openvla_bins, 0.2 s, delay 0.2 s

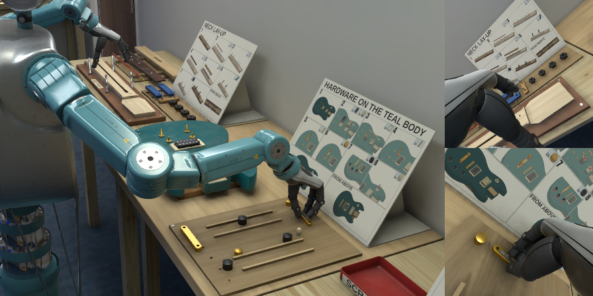R 199 156 1448, -1 91 41, 95 -12 30, 8, tips 15 34 125, 24 57 126, 6 57 126. L -373 -288 1986, -1 91 41, -85 21 -49, 96, tips 15 12 123, 21 -106 124, 4 -106 125. Base. Camera 1612, 1 -91 -41

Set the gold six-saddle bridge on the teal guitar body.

120 98 124 128 105 117 0 128 128 128 128 128 128 128 128 128 128 128 128 128 128 128 255 128 128 128 128 128 128 128 128 128 128 128 128
